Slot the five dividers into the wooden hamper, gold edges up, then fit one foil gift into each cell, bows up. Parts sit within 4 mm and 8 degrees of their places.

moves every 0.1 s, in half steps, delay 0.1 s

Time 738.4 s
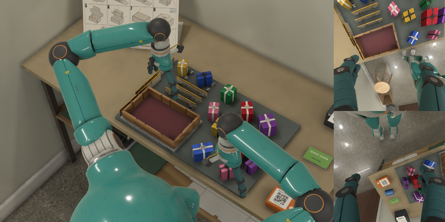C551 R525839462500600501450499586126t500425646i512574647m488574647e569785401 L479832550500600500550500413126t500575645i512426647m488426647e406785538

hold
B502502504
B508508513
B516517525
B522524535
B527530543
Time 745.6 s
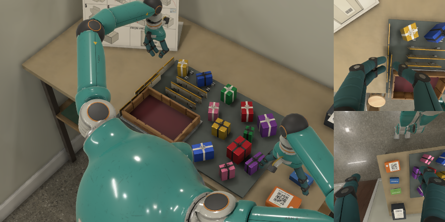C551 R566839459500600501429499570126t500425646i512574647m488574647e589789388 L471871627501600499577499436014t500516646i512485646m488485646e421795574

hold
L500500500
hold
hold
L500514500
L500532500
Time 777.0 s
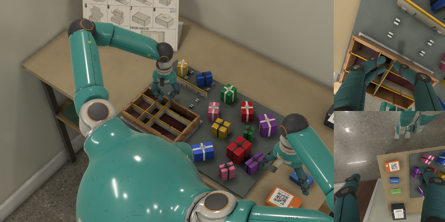C551 R566839459500600501429499570126t500425646i512574647m488574647e589788388 L478888587497600502598503483016t500517645i512484647m488484646e416793573

L531500560501420498500e543506507
L534500563501422498500
L535502567501422498500
L538502570501424496500
L533508559501444496500
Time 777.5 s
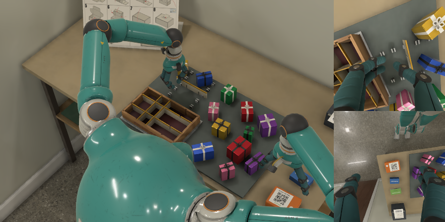C551 R566839459500600501429499570126t500425646i512574647m488574647e589788388 L487888604498600500584501555016t500517645i512484647m488484646e428796575

L524514543501466498500
L511510524500484500500
hold
L500500500502500499500
hold
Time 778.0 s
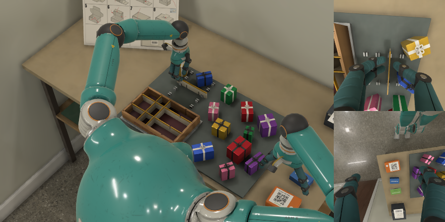C551 R566839459500600501429499570126t500425646i512574647m488574647e589788388 L493890614500600499563501577016t500517645i512484647m488484646e436802575

hold
L499516502
L499530502
L500534500
L502526499500500500500
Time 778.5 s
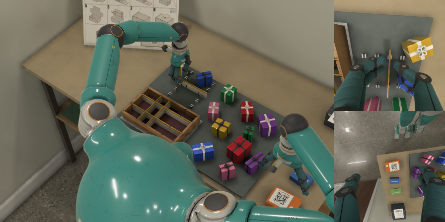C551 R566839459500600501429499570126t500425646i512574647m488574647e589788388 L493893614500600500564500577016t500517645i512484647m488484646e437803575

L500516500
L500506500
hold
hold
Lt500496500i500505500m500504500
hold
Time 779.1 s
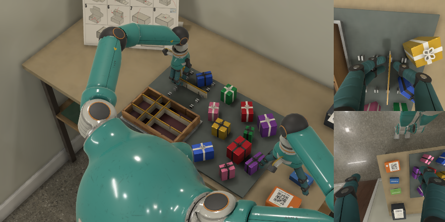C551 R566839459500600501429499570126t500425646i512574647m488574647e589788388 L493897614500600500564500577016t500517645i512484647m488484646e438805575

Lt500496500i500505500m500504500
Lt500496500i500505500m500504500
Lt500496500i500505500m500504500
Lt500496500i500505500m500504500
Lt500496500i500505500m500505500
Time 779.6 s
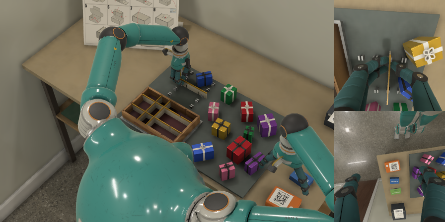C551 R566839459500600501429499570126t500425646i512574647m488574647e589788388 L493897614500600500564500577003t500510645i512492647m488490646e438805575

Lt500501500i500501499
Lt500497499i500504498m500502499
Lt500488494i500510495m500507496
Lt500480489i500515493m500512493
Lt500479488i500517492m500515493
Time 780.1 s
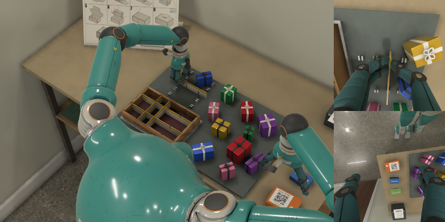C551 R566839459500600501429499570126t500425646i512574647m488574647e589788388 L493897614500600500564500577000t500509645i512494646m488493646e438805575

L500486500
L499462498
L496446478500494500500m500514493
L486444444500486500500e459442495
L479454417498468499500e448438492
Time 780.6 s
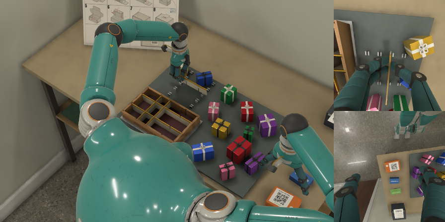C551 R566839459500600501429499570126t500425646i512574647m488574647e589788388 L492889610500600500561500579000t500508644i512494646m488494646e435801575

L477470403497446497500
L475486401496432499500
L478494405495426497500
L479498408495422497500
L477500411496420499500
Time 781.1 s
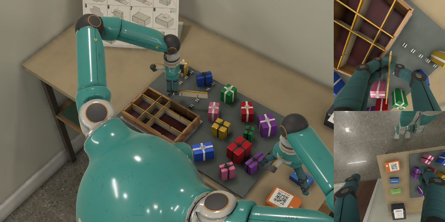C551 R566839459500600501429499570126t500425646i512574647m488574647e589789388 L485883585502600499510501599000t500508644i512494646m488493646e422788573

L478500413494422500500e476482490
L477500411493422498500e478482489
L478498406494422500500
L477502401492426500500
L478502413494440500500
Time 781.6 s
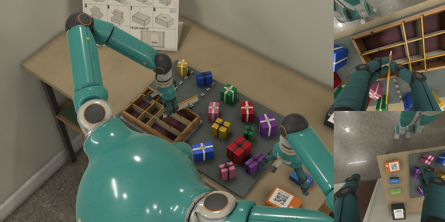C551 R566839459500600501429499570126t500425646i512574647m488574647e589788388 L479883560504600497442505582000t500508644i512494647m488493646e415784570

L485506438496460499500
L492508465498478501500
hold
L499502498498498501500
L498500501
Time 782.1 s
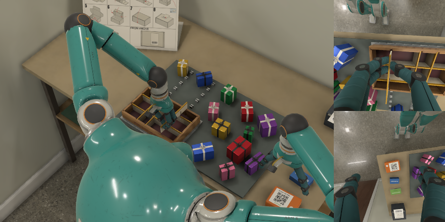C551 R566839459500600501429499570126t500425646i512574647m488574647e589788388 L476884549505600496423507564000t500508644i512494647m488493646e414784570

hold
L500502500499500498500
L500506500501498496500t500482490i500517491m500515492
L498508499502496493500
L496506499500496494500
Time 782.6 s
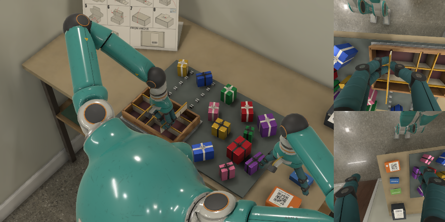C551 R566839459500600501429499570126t500425646i512574647m488574647e589788388 L476885549508600496423509563000t500508644i512494646m488493646e413785570

L498506499501498496500
L500508500
L500508500
hold
L500504500
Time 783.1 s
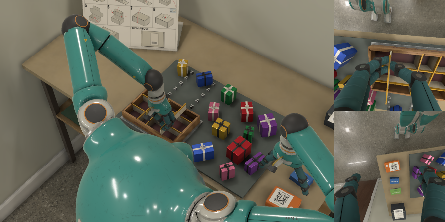C551 R566839459500600501429499570126t500425646i512574647m488574647e589788388 L475887548510599497422510562000t500508644i512494646m488493646e411786570

L500506500498500501500
L501510502497500503500
L501514502497500503500e516500504
L500520500497500503500e514506506
L500524500e508520508
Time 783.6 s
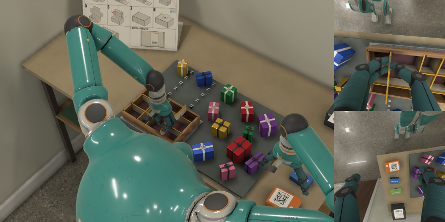C551 R566839459500600501429499570126t500425646i512574647m488574647e589788388 L476890549509599494422510562000t500508644i512494646m488493646e413787571

L500526500e502526508
L500524500
L500520500
L500514500
L500506500
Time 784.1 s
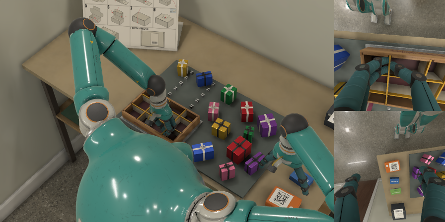C551 R566839459500600501429499570126t500425646i512574647m488574647e589788388 L476896549508599494422510561000t500508644i512494646m488493646e415792572

L500502500
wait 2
Lt500491496i500509496m500508497
L500500500t500500501i500501500m500501500
Lt500501500i500499500m500499500
L501496502t500502500i500497500m500497500
L502474501t500503499i500496499m500496499
L510452497499502498500t500509500i500490500m500492500
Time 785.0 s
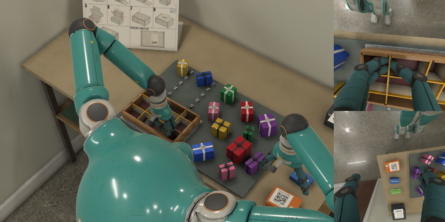C551 R566839459500600501429499570126t500425646i512574647m488574647e589788388 L476895549508599494422510561002t500510645i512491647m488491646e416792572

L539448485499514498500t500517501i500482500m500484501
L568456475500530500500t500524501i500476500m500478501e566476505
L576472475500552500500t500525501i500475500m500477501e583482506
L569486479499570498500t500517500m500482500e576494504
L557494480498578499500e565502503
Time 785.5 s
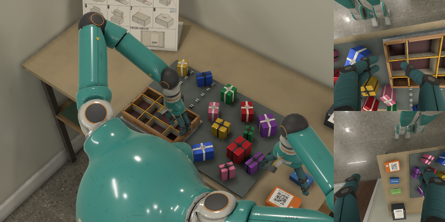C551 R566839459500600501429499570126t500425646i512574647m488574647e589788388 L487885544507599492437511577048t500534646i512468647m488470647e425786572

L551496482499578496500e560506500
L547498483499578496500m500497500
L546500485499580496500
L546500485501580496500
L541502484501578496500
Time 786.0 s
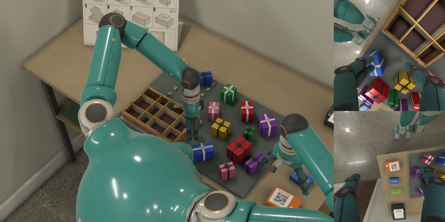C551 R566839459500600501429499570126t500425646i512574647m488574647e589789388 L503883539501599487513513598067t500543646i512459647m488459647e441788572

L541500484501578496500
L542500486501578496500
L542500486503580495500e551508488
L541502484503580495500e548506487
L541500484502578493500e546510485
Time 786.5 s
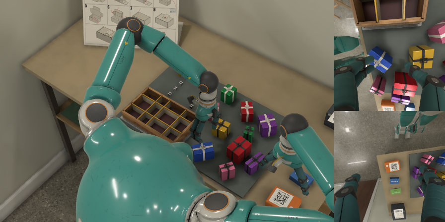C551 R566839459500600501429499570126t500425646i512574647m488574647e589789388 L514884535496599489576510564067t500543646i512459647m488459647e454792570

L541500484502578493500e542512486
L541500484503580495500e543512484
L543500484503580495500e543512482
L547500483502578493500e540510481
L549502482504578493500
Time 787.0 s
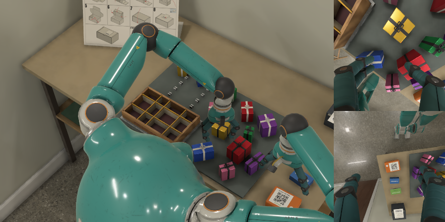C551 R566839459500600501429499570126t500425646i512574647m488574647e589788388 L525883531495600495600505496067t500543646i512459647m488458647e466795566

L553500481504578493500
L555500481504576493500
L552500479502564493500
L545500481503550495500
L528500490501528496500
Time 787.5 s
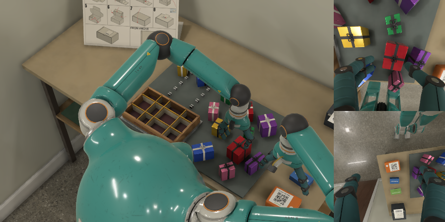C551 R566839459500600501429499570126t500425646i512574647m488574647e589788388 L539884525499600499576501435067t500543646i512459647m488459647e478799560

L510498497501510498500
L500500500
hold
hold
hold
L499516502
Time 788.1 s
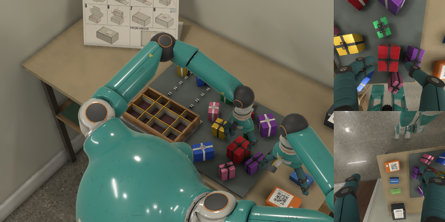C551 R566839459500600501429499570126t500425646i512574647m488574647e589788388 L542884525500600500570500429067t500543646i512459647m488458647e480799558

L497534505
L497540503498502501500
L501534502
L501520502
L500508500
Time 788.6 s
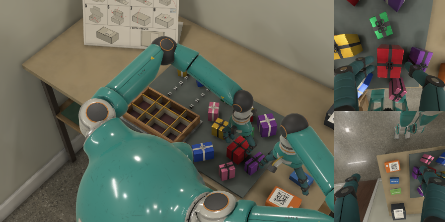C551 R566839459500600501429499570126t500425646i512574647m488574647e589788388 L541891525500600500570500428067t500543646i512459647m488458647e481804558

hold
hold
Lt500495500i500505500m500505500
hold
Lt500495500i500505500
Lt500495500i500505500m500505500
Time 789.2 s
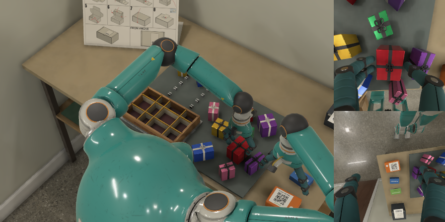C551 R566839459500600501429499570126t500425646i512574647m488574647e589788388 L541892525500600500570500428061t500539646i512462647m488461647e481805558

Lt500495500i500505500m500505500
Lt500495500i500505500m500505500
Lt500500499i500501500m500505500
Lt500495499i500503499m500504499
Lt500490498i500507499m500507499
Lt500485497i500510498m500509498
L498488501
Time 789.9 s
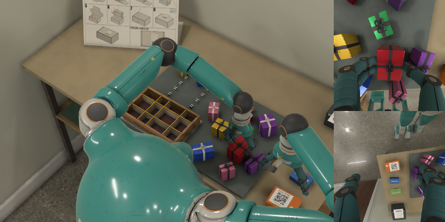C551 R566839459500600501429499570126t500425646i512574647m488574647e589788388 L541892525500600500570500428051t500535645i512467647m488467647e481805558

L496466501t500486497i500511498m500511498
L486444510500492500500
L467430522501478502500
L448432535499464502500i500511498e445444528
L430450546499450504500
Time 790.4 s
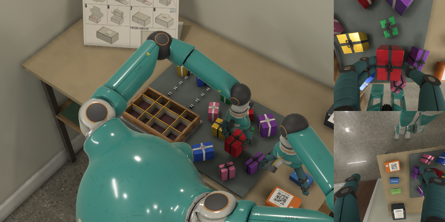C551 R566839459500600501429499570126t500425646i512574647m488574647e589788388 L538881527500600500575500434048t500533645i512468646m488467647e476798561

L419472552500440506500
L416484555500434506500
L416494555500430508500
L416498555502426508500
L417498554504426507500e423482513
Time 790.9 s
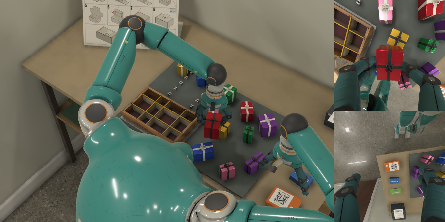C551 R566839459500600501429499570126t500425646i512574647m488574647e589789388 L517874541496600498599504484048t500533645i512468646m488468647e455789569

L417500554504428507500e422482509
L417500554504428507500
L416504555505430509500
L416504557506436507500
L416508555506444507500
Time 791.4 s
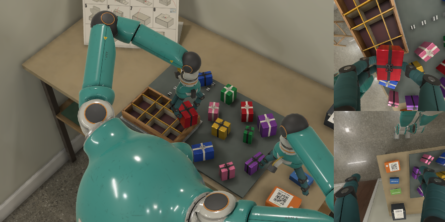C551 R566839459500600501429499570126t500425646i512574647m488574647e589789388 L496874554491600498589509544048t500533645i512468646m488468647e433786572

L429516545504458505500
L456524527503472503500
L479522514503484503500
L493512506
hold
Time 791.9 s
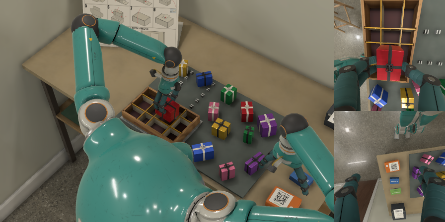C551 R566839459500600501429499570126t500425646i512574647m488574647e589788388 L479878566488599497563510577048t500533645i512468646m488468647e419787572

hold
hold
L499502498498500499500
L499504498
L499506498e500498500
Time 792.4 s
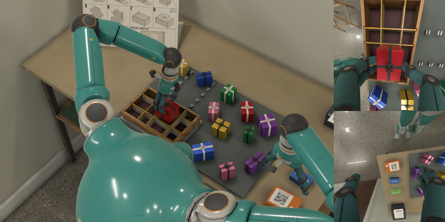C551 R566839459500600501429499570126t500425646i512574647m488574647e589788388 L478879566488599496563510577048t500533645i512468646m488468647e419788572

L499506498499500498500e504496499
L504504499
L506504500
L502506501501500496500
L496510499502500491500
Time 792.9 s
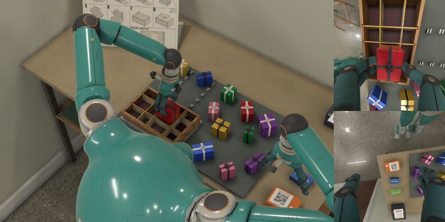C551 R566839459500600501429499570126t500425646i512574647m488574647e589789388 L479881566489599496563510577048t500533645i512468646m488468647e420788572

L489514497503500487500
L486516496504500484500
L491524498503500487500
L496532499502500493500
L498528499
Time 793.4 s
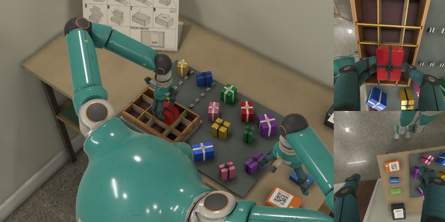C551 R566839459500600501429499570126t500425646i512574647m488574647e589788388 L477886565501600499563501578048t500533645i512468646m488468647e413790571

L499520498
L500510500
L500506500
hold
hold
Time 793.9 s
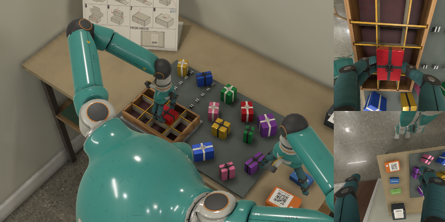C551 R566839459500600501429499570126t500425646i512574647m488574647e589788388 L477890565501600499563500577048t500533645i512468646m488468647e414792572

hold
L500498500t500493499i500506499m500506499
Lt500499500i500501500m500501500
L500498500t500501500i500498500m500498500
L502494499t500502500i500497500m500497500
L506474498t500503500i500496500m500496500
L515456496500506500500t500508500i500492500m500492500
L548462487500528500500i500494500m500494500
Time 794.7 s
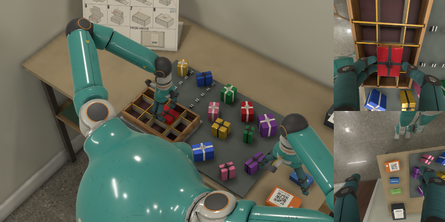C551 R566839459500600501429499570126t500425646i512574647m488574647e589789388 L478887565501600499564500577056t500537645i512464647m488464647e413791572

L581476478500552500500t500505500e577490510
L589488475500568500500
L583494477500576500500
L573498478502578499500
L569498479502578499500
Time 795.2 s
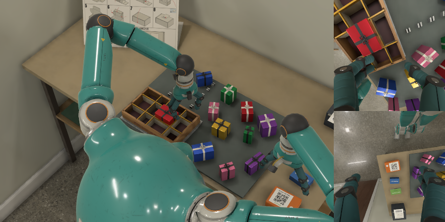C551 R566839459500600501429499570126t500425646i512574647m488574647e589788388 L498882559500600499595500532067t500543646i512459647m488459647e430789573

L571502480502578499500e571508495
L575504479500578500500e575510492
L581506478500576500500e577516487
L583510477502570499500e579522484
L569514481501548498500e566522484
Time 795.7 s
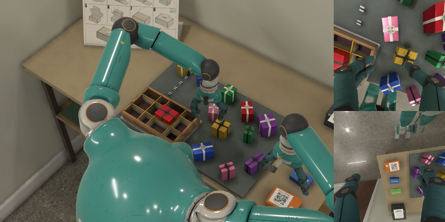C551 R566839459500600501429499570126t500425646i512574647m488574647e589788388 L518882553500600499592500462067t500543646i512459647m488459647e450793571

L546522485500524500500
L523512494
L508506498
L500500500501500498500
hold
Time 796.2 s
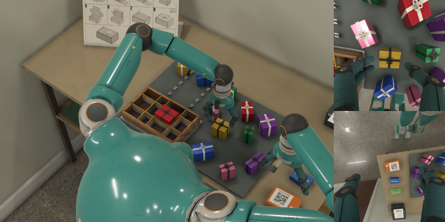C551 R566839459500600501429499570126t500425646i512574647m488574647e589788388 L527886551500600500585500447067t500543646i512459647m488459647e461797569

hold
L501516502
L502530501500502500500
L500536500
L500530500
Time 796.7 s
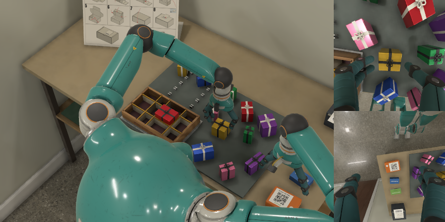C551 R566839459500600501429499570126t500425646i512574647m488574647e589788388 L527890551500600500584500446067t500543646i512459647m488459647e462799569

L500518500
hold
hold
Lt500496500i500504500m500504500
Lt500495500i500505500m500505500
Lt500495500i500505500
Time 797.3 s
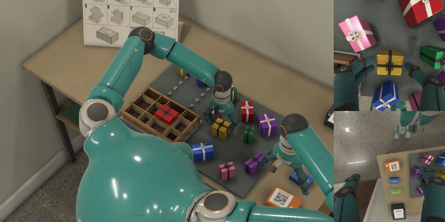C551 R566839459500600501429499570126t500425646i512574647m488574647e589788388 L527893551500600500584500446066t500542646i512459647m488459647e463801569

Lt500495500i500505500m500505500
Lt500495500i500505500m500505500
Lt500495500i500505500m500505500
Lt500499500i500501500m500505500
Lt500497499i500502499m500503499
Lt500491498i500506499m500506499
Lt500486497i500510498m500509498
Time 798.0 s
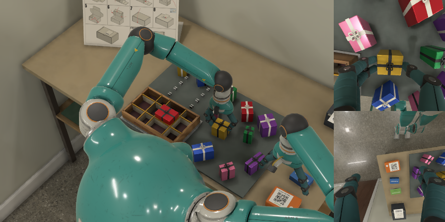C551 R566839459500600501429499570126t500425646i512574647m488574647e589788388 L527893551500600500584500446052t500536646i512466647m488467647e463801569

L500496500t500486497m500510498
L498476501t500486497i500511498m500511498
L494454502500496500500m500511498
L480438503499474502500i500511498
L464434504500452506500m500511498
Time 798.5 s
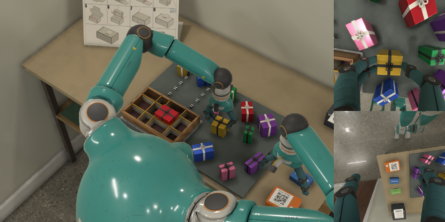C551 R566839459500600501429499570126t500425646i512574647m488574647e589788388 L527888551500600500585500447048t500533645i512468646m488467647e461798569

L450448506502436508500e461454502
L441468506502428508500e461462502
L441484506502426508500e462474504
L443492505503426510500e466482505
L444496507505426509500e466484503
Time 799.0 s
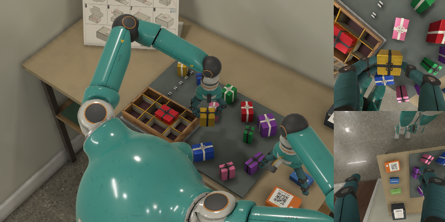C551 R566839459500600501429499570126t500425646i512574647m488574647e589788388 L513876552494600500600506502048t500533645i512468646m488468647e451788570

L442500508507426509500e463484502
L436502507508428508500e459486503
L433506506508430508500e459490503
L447514504506444507500e468496505
L466516503505462505500e482500503
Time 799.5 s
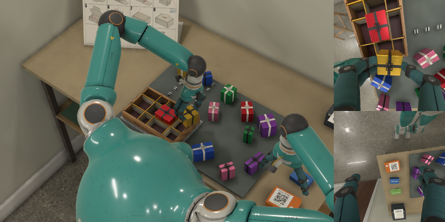C551 R566840459500600501429499570126t500425646i512574647m488574647e589789388 L498877554488599500580510559048t500533645i512468646m488468647e440784571

L482514501503480503500e494504502
hold
hold
L500502500
hold
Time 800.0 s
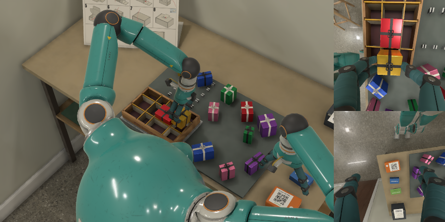C551 R566839459500600501429499570126t500425646i512574647m488574647e589788388 L492879555485599500562510578048t500533645i512468646m488468647e438785571

hold
L498504501498502499500
L497508503496502499500
L499510502
L500510500498500501500
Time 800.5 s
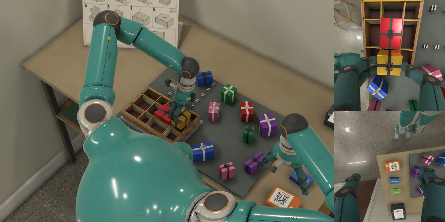C551 R566839459500600501429499570126t500425646i512574647m488574647e589788388 L491880555485599498563511577048t500533645i512468646m488468647e437785572

L504508499
L506506500
L502506501501500496500
L496510499501500489500
L487514499501500481500
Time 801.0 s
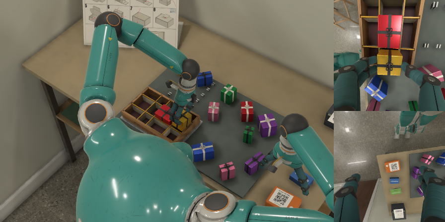C551 R566839459500600501429499570126t500425646i512574647m488574647e589788388 L492882555486599498563511577048t500533645i512468646m488468647e438787572

L485516500500500479500
L489524499500500485500
L496532499500500492500
L500528500
L500518500
